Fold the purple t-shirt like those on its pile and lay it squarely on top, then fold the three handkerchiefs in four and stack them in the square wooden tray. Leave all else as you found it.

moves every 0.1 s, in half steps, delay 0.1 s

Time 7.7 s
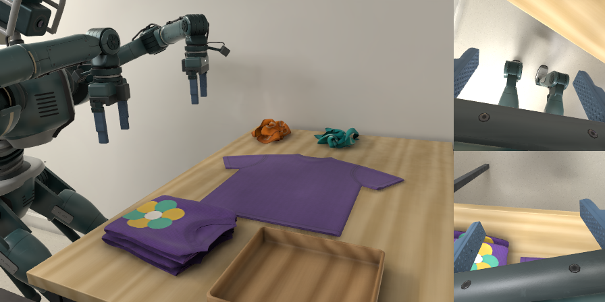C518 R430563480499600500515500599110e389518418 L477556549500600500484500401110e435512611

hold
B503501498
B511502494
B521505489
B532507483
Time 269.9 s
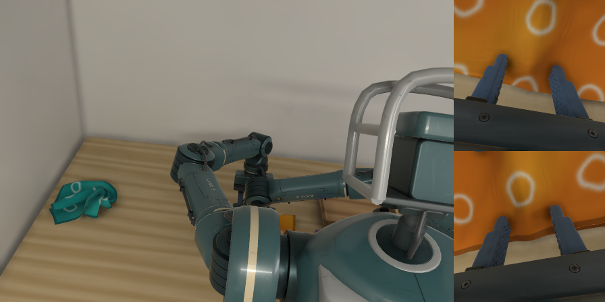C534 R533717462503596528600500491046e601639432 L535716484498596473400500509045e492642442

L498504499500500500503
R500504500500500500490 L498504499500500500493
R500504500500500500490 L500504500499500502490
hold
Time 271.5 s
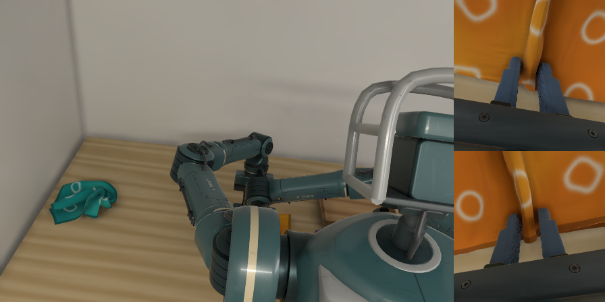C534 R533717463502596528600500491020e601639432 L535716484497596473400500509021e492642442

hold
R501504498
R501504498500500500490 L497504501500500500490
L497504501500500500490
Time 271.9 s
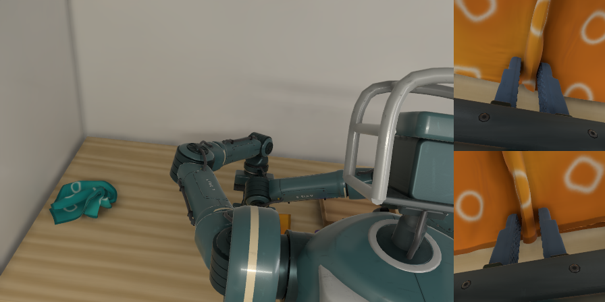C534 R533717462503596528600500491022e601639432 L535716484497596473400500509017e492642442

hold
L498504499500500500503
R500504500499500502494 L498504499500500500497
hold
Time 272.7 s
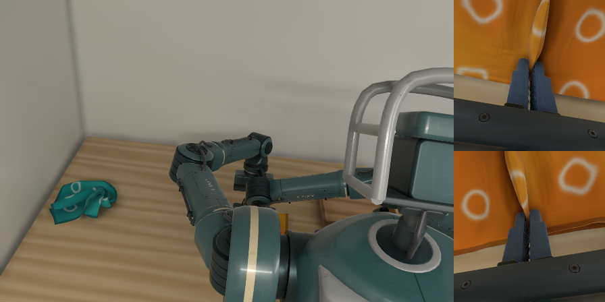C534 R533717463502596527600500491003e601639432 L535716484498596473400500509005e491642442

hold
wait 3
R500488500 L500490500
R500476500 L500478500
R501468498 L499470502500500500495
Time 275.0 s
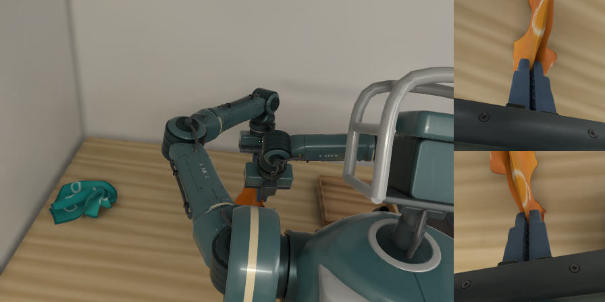C534 R538681463498595532600499509003e614617434 L537680485503597477400501492003e486624440

R534476511506466496500 L514476509508466496500
R540478513508468496500 L516478510508466496500
R546480515508468496500 L518480509508466496500
R549484516506468496500 L520486509508466496500
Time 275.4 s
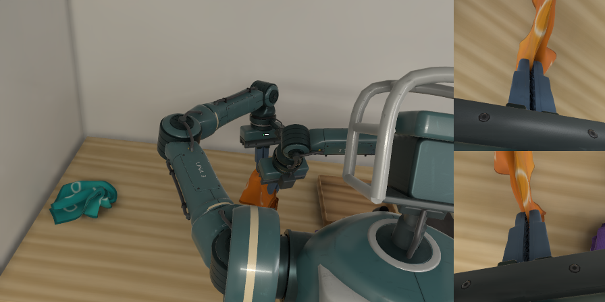C534 R545676466493593536595495532003e625614435 L540676487511598483405505468003e484622439

R551488517506470496500 L517488511508468496500e495488496
R533494510503480497500 L510494508505480498500
R512498502 L502498505
hold
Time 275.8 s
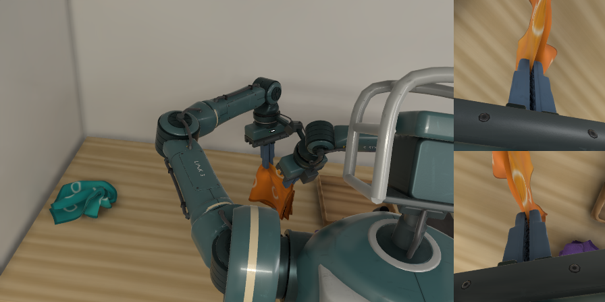C534 R554673469487592538587492548003e634614435 L543673488515598489412508452003e483621438

hold
hold
hold
hold
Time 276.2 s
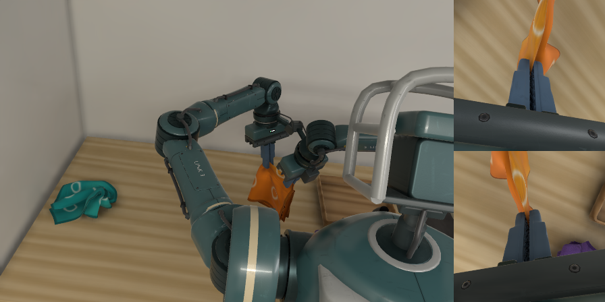C534 R554673469488592538587492548003e634614435 L543673488515598489413508452003e483621438

hold
hold
hold
hold
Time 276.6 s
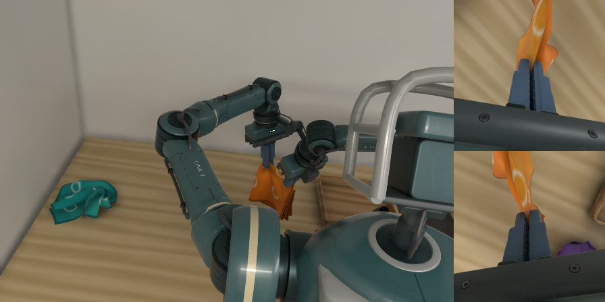C534 R554673469488592538587492548003e634614435 L543673488515598489413508452003e483621438

hold
hold
hold
hold
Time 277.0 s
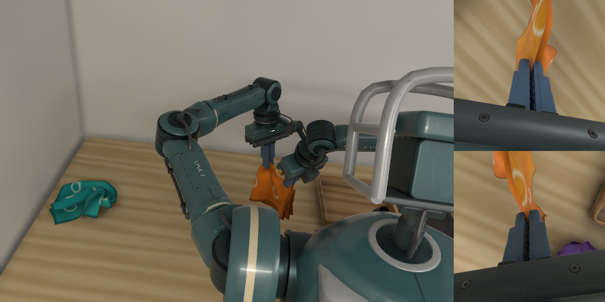C534 R554673469488592538587492548003e634614435 L543673488515598489413508452003e483621438

hold
hold
hold
hold
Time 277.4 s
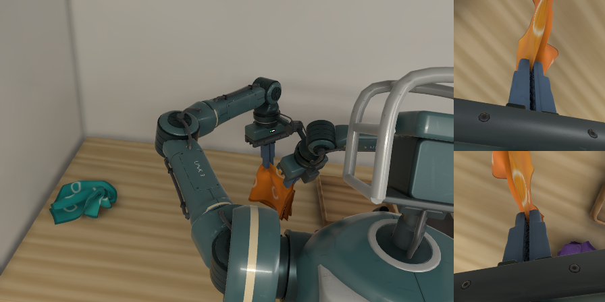C534 R554673469488592538587492548003e634614435 L543673488515598489413508452003e483621438

hold
hold
hold
hold
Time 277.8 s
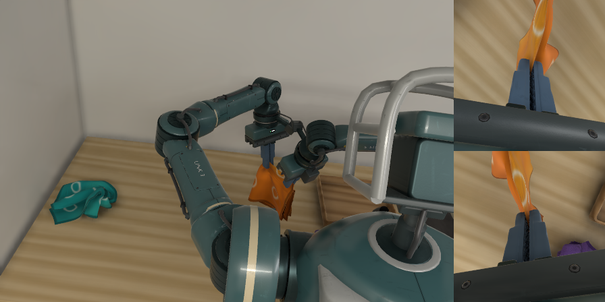C534 R554673469488592538587492548003e634614435 L543673488515598489413508452003e483621438

hold
hold
hold
hold
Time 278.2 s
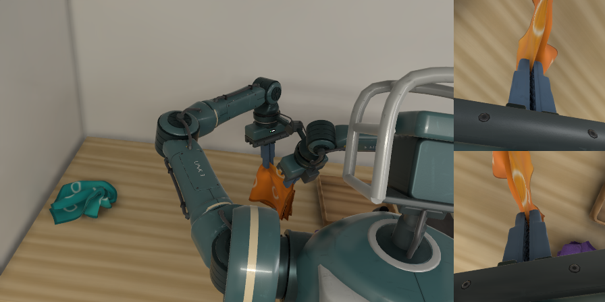C534 R554673469488592538587492548003e634614435 L543673488515598489413508452003e483621438

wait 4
R528498510503490497500 L517498511505488498500
R557494525509480493500 L537496520510478495500
R570492534512476492500 L549494524513474494500
R570494534512476492500 L549496524514474492500
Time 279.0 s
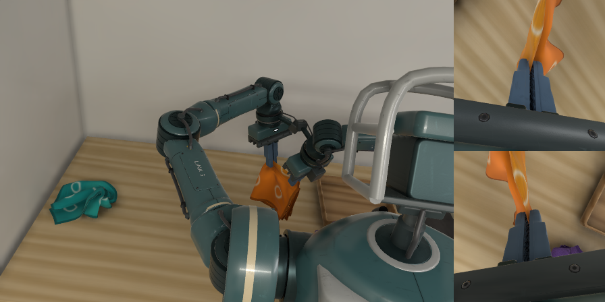C534 R561673473486590541582487556003e643613433 L549672490519598495418513444003e486620439

R566496535512476492500 L546496525514474492500
R566496535512476490500 L548496526514474492500e521490506
R567496538512476490500 L550498527514474492500
R566496539512474492500 L548498526514472492500
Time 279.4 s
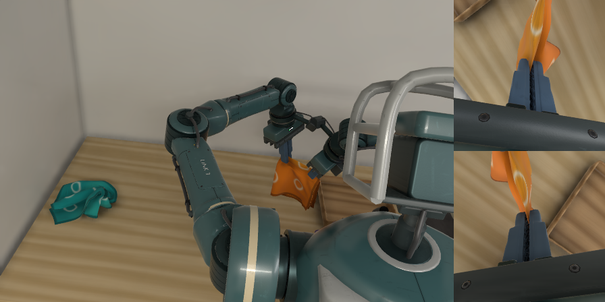C534 R574672480484587546569477569003e656614430 L559671495524597508431523432003e490619441

R566498539512476492500 L547498528514472492500
R566500541512476490500e547500477 L549500529514474492500
R566500541512480490500e539504480 L548502531514478492500
R565498543512482490500e537504480 L550502531514480492500
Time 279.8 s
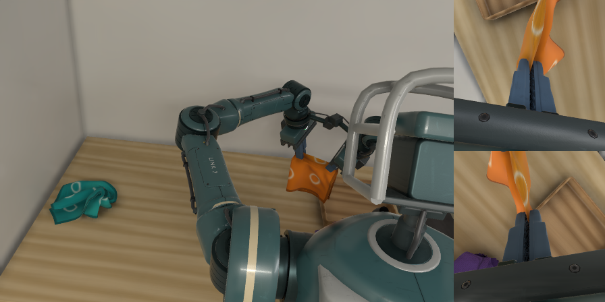C534 R587671489480584550554467578003e666616426 L570671500528594521446533423003e496619442

R566502546510484489500e532508482 L551504534514482492500
R567502548511486487500 L551504534512482490500
R567502548513486488500 L551504536512482490500
R567502548512486490500 L553504536512482490500
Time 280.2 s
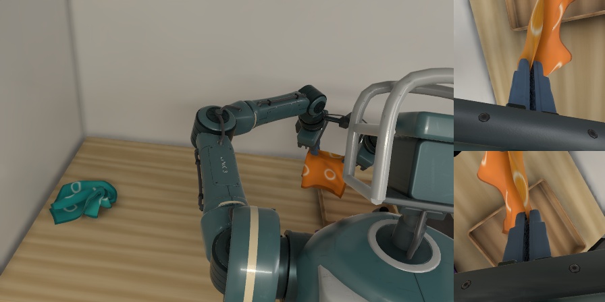C534 R600671499480581555541456580003e672618422 L581671507531589533459544420003e505620444

R567504550510486489500 L553506536512482490500
R565504549511486487500 L550506538512482490500e552506504
R561504548513484488500 L546504536512482490500e551502502
R557506547513484488500 L545504534514482490500
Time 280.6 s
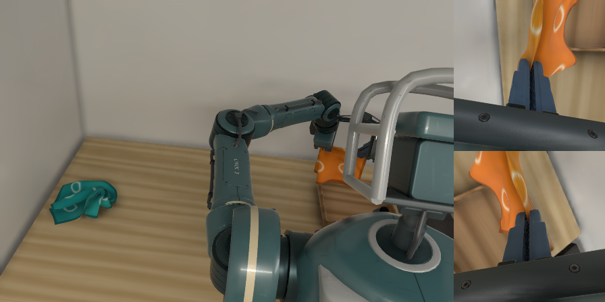C534 R613671509479578559527447580003e675621420 L593672514533584544473553420003e516621445

R554508543510486489500 L541508532514484492500
R551506542510488489500 L538508531512484492500
R548510543508490490500 L535510532510486491500
R544514542505492491500 L533516531507488492500
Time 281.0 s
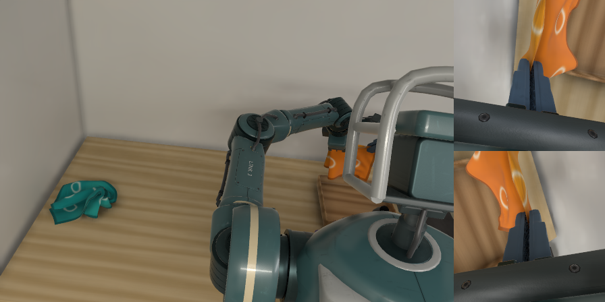C534 R623673518477575562514439578003e676624421 L602672521533577554486561422003e526624445

R536520535505494493500 L526522529504490495500
R529524526505496493500 L518524521504492495500
R518528515504498495500 L508528514
R509530505 L498532506
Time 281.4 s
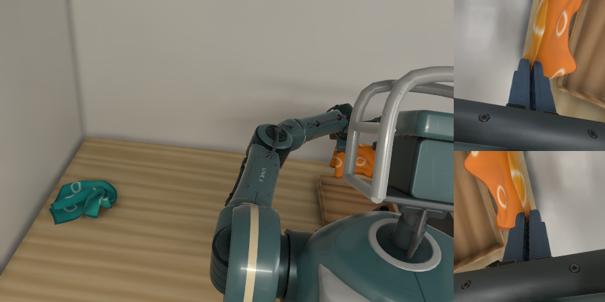C534 R629677524477574564507436576003e675628422 L608677526533574559493564424003e534630443

R506532500 L496534500
R505534498 L494532498
R505532493496502499500 L495532492497498501500
R505530487 L494528487496498500500
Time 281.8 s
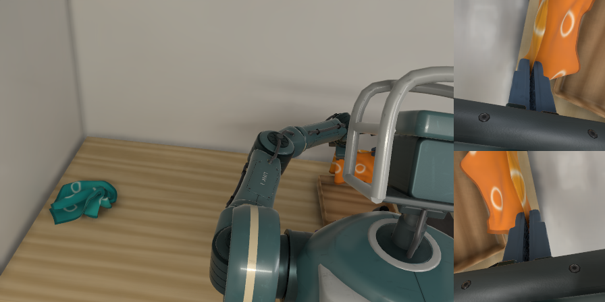C534 R629683524477573564506436576003e675630422 L608683525533573559493564424003e534633443

R503526480494502500500 L494526481496500500500
R503526474494502500500 L492526476495500502500e483494505
R502526471492502499500 L492528469493500502500
R504528467489502500500 L493528468490498503500
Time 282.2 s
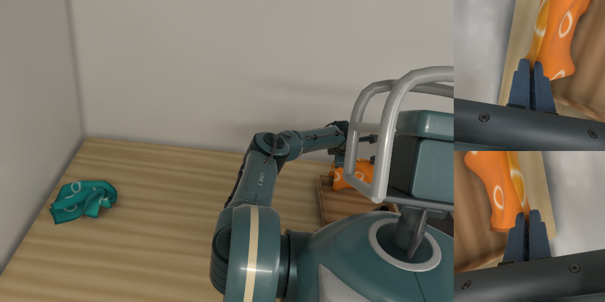C534 R628688519477576561506439579003e677631421 L608688521533576556493562421003e530632444

R502530465489502500500 L492530465489498502500
R502532460489502500500 L493530461489500502500
R501532458487502500500 L492530459489500502500
R500530460487502500500 L492530459489498502500
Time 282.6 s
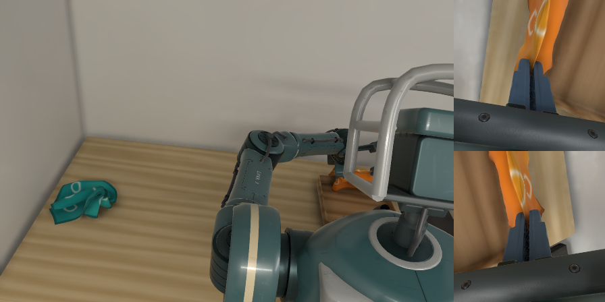C534 R628694511477580555507445583003e680632418 L607694513533580550492555417003e527633445

R502530460487502500500 L491532460487498501500
R502532460487500500500 L493532461487500501500e489500502
R501532462487500501500 L493530461489500502500
R501530462489502502500 L491528460489500502500
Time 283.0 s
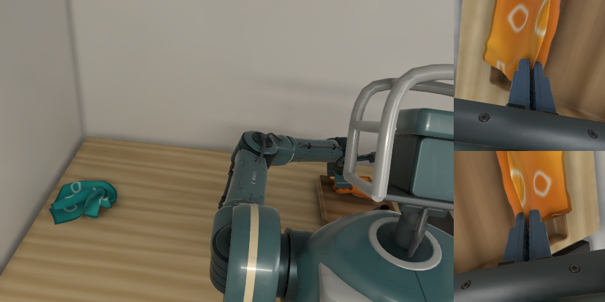C534 R627700502476584548507452587003e682634416 L606700504532584544492548413003e525634445

R499528461489502500500e507494494 L491530460489500502500e490504503
R501530462487502500500 L492530463489498502500e489510500
R502518477 L494518476e495506502
hold
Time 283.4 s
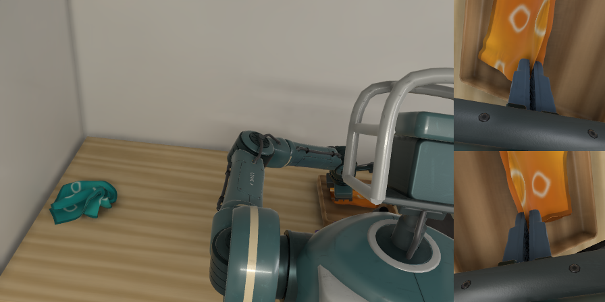C534 R626705495475587542508459591003e684634415 L605705496532587537492542409003e523635445

R504502500 L496502499
hold
R504504500 L496504499497500501500
R503510492496502499500 L496510492
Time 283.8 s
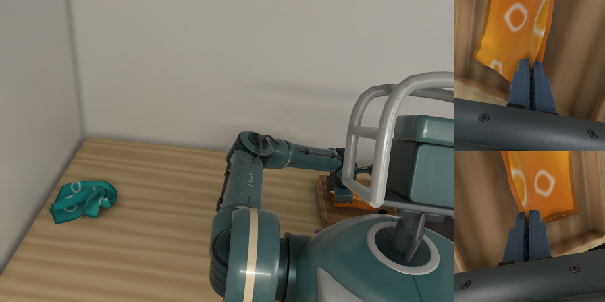C534 R626706494475587542508459591003e684634415 L605706496531587537492541409003e523635445

R503518486494502500500 L497516486495500502500
R502522482494502500500 L496522482493500502500
R501522481494500500500 L496522482493500502500
R501522481492500499500 L495522479493500502500
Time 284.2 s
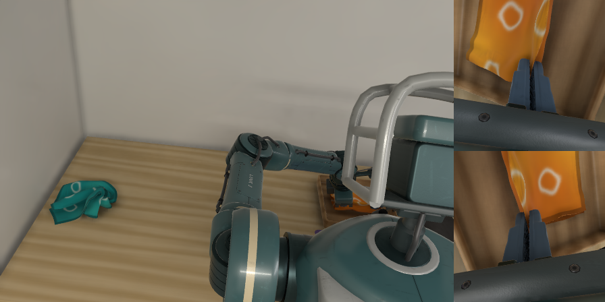C534 R626709491475589539508462592003e684635414 L605709493531589534492538408003e522637445

R501520481492502499500 L496520482493500502500
R500512487 L498512489
hold
hold
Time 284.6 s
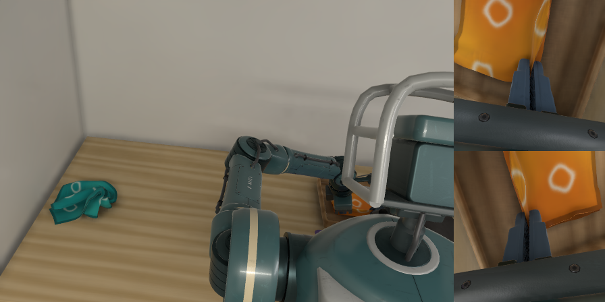C534 R626712488475590535508466594003e684636414 L605712490531590530492534406003e522638445

R502502501
R502502501500500500510 L498502499500500500510
R502502501500500500506 L498502499500500500506
hold
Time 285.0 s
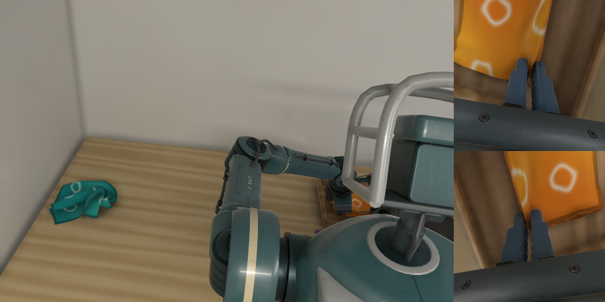C534 R626712488475590535508466594008e684636414 L605712490531590531492534407012e522638445

hold
hold
hold
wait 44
R500500500500500500508 L500500500500500500509
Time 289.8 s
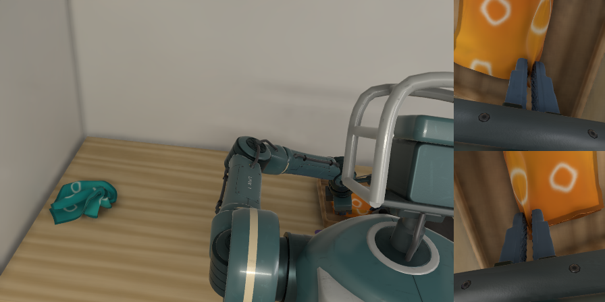C534 R626712488475590535508466594008e684636414 L605712490531590530492534406007e522638445

hold
hold
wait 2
R500498496 L500498496
R499498491 L499496491
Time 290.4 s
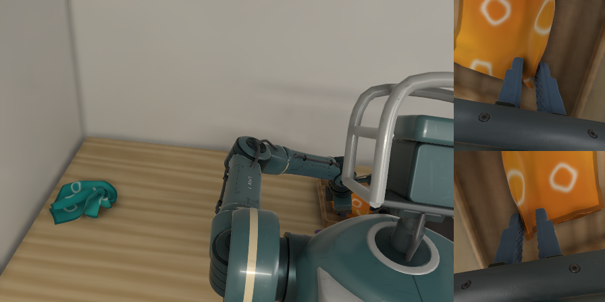C534 R626712488475590535508466594016e684636414 L605712490531590530492534406016e522638445

R499496485 L499496485
R499494480 L499494480500500500503
R499492478 L499492480
R499490480500500500503 L498490482
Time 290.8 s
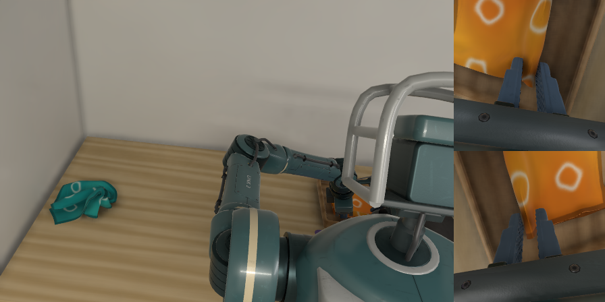C534 R626711484475590535508466594016e686635412 L604711486531590530492534407019e520636446

R499484487498500499500 L499486485
R498478489 L498478489497500501500
R497470490497500501500e501494496 L499468491496500500500e496476500
R499464491496500500503e505480493 L499462491496500500503
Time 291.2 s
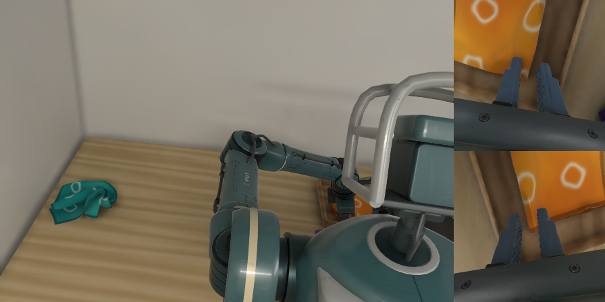C534 R625707481475591534508467594019e688633410 L604707483530591530492533406019e519633446

R500460494 L500460494
R500458494496500500504 L500458496496500500506
R500456496493500502500 L500456496494500500500
R499454497491500501504 L500456496491500501504
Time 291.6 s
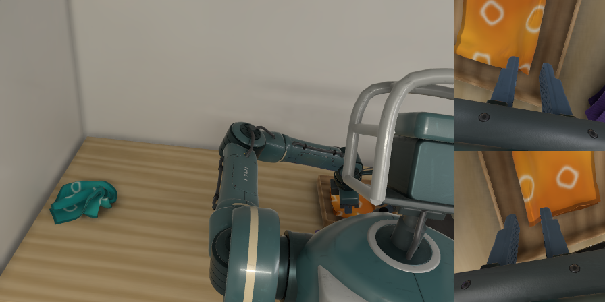C534 R625698480475592532509470595026e689629409 L604698482530592527491530405026e518628446

R499454497491500501500 L501454498491500501500
R499456497491500501500 L501456498491500501500
R500472500 L501472498
R500490500 L500490500
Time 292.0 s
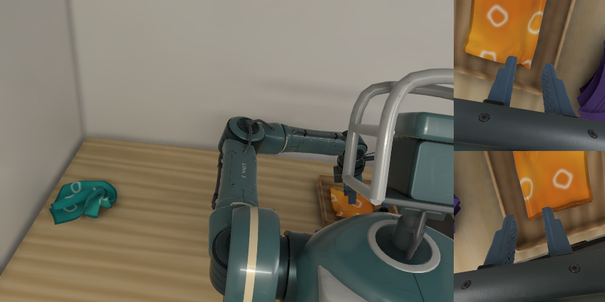C534 R625689480474593526509476597030e688626409 L604689481530593521491525403030e517625445

R500500500
hold
R500498500 L498498499498498499500
R500488496 L487480500497488497500
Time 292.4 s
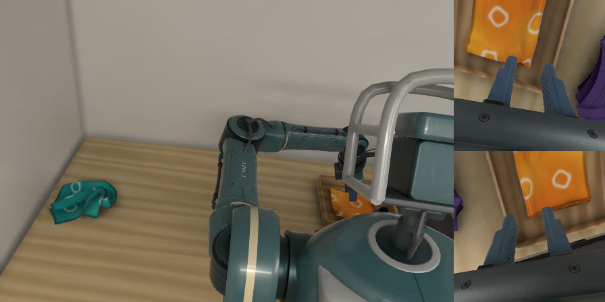C534 R625688480474593526509476597030e688626409 L604688481530593521491524403030e517625445

R497476490 L474462501498478495500e474468495
R496470488e503484491 L464454500498474495500
R497472486 L460456498496472494500
R496472488 L458462499496472494500
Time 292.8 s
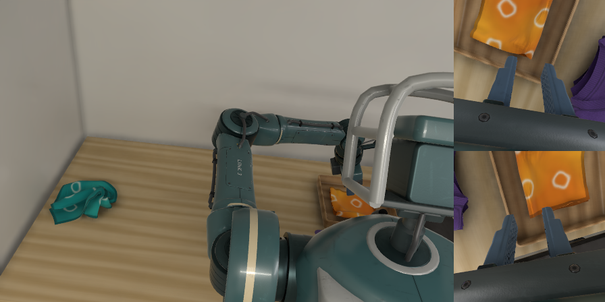C534 R625684478475593526509476597030e689623407 L598681481529593524507522403030e510618444

R493476489 L452472497496472494500
R493478489 L448482498495472496500
R493478489 L441488498494472498500
R492480488501502509500 L433492497494472498500
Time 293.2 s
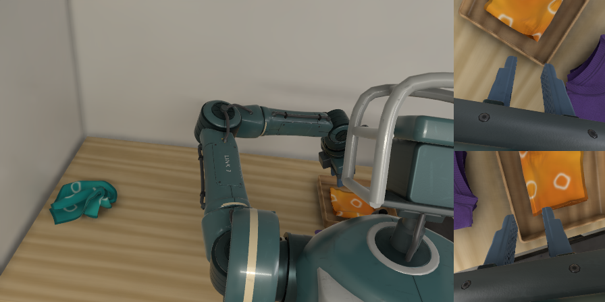C534 R624679475475593526509476597030e689622406 L589676481528592526526519405030e503615443

R487484489502504518500 L426492494494470498500e440486482
R481484487503506520500 L418492491492470497500e436484476
R477482487503506520500 L414492490492472497500
R471484487503504520500 L407496491492470499500
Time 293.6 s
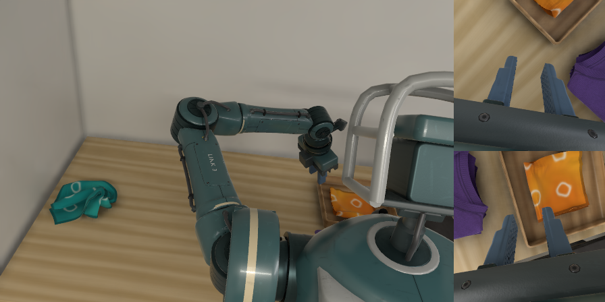C534 R620674472465589528515475596030e692623402 L571673479523593528549513414030e486612437

R467484490502504522497 L405494491494470500500
R463484491502506522497 L402494489494472498500e426498458
R459484489502506522500 L398494488494472498500e427502454
R455482488503506520500 L398496488492470497500e429506450
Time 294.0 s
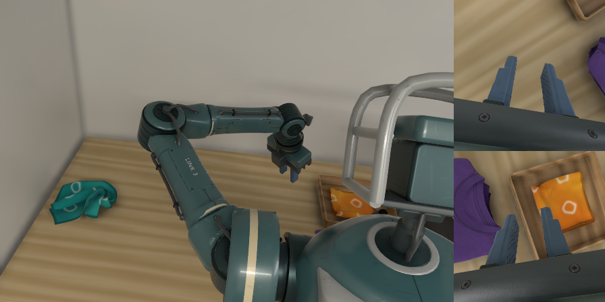C534 R614671470454583531522476595027e694624401 L553672477519594528565510424030e474612431

R455484488503506520500 L398498488492470499500e432510447
R453484489503506520500 L396498487492470499500e436510442
R450486490502506522500 L396498487494472500500
R448486490502504522500 L398496488494472498500
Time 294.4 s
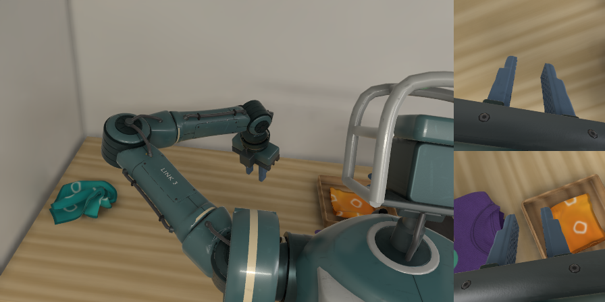C534 R603667468442573536530479593027e694625401 L528671474514595527582504442030e456615416

R448486490503504520500 L400498489492470497503
R448486490503506520500e491496512 L404500490492470499500
R448488491503506520500 L405500491494470500500
R450488492503506520500 L408502490498468499500
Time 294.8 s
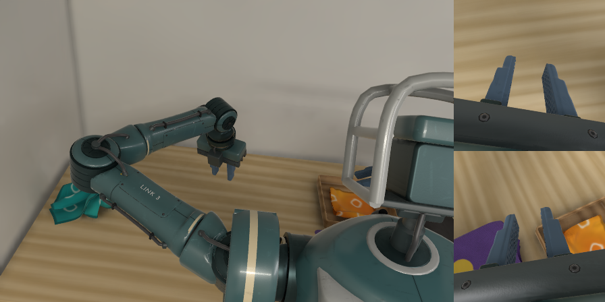C534 R592664465433562540537482591027e692625404 L507671472510596525592500461033e447621404

R452490491502506522500 L414502492502466501500
R454490492502506522500 L414506490501466503500
R456492492503504520500 L414508490501466503500
R458492493503504520500 L414512492502464501500
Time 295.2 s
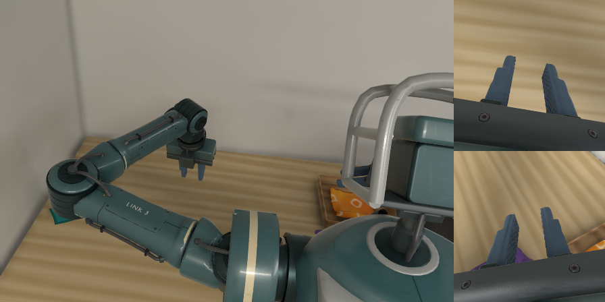C534 R582662464426551544544487589027e690628407 L488672469503596527599501485033e441627393

R462492494502506522497 L414514492504464501500
R465492496502506522500 L416516490504466501500
R470494495503506520500 L417518489502466501500
R476496495503506520500 L416520490502466501500
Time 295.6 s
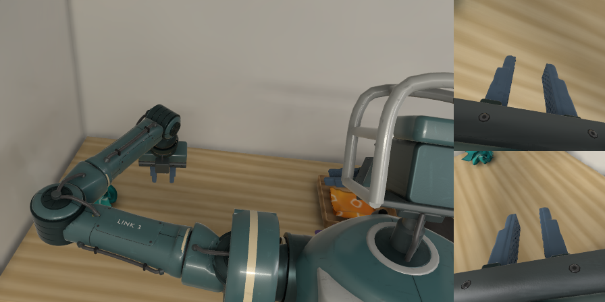C534 R574661462421539547548492587024e688636410 L472674468497596529600501508033e439631385

R482496498503506520500 L416522490504466501503
R487496500502506522500 L416524490503466503500
R492498499503506520500 L418526491502464501500
L418526491502464501500
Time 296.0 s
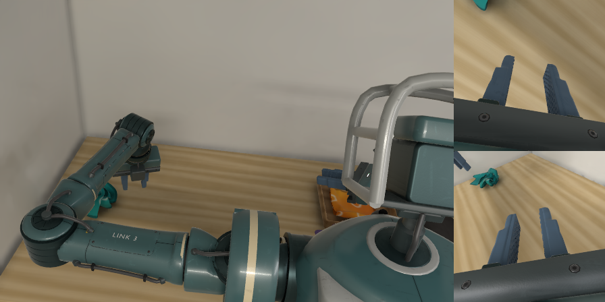C534 R570660462418524552554499584024e686653409 L451680465488595529593501536036e437635377

R500500500500502504500 L416528490502466501500
L419530489504466501500
L419532489504466501500
L420532492501466503500
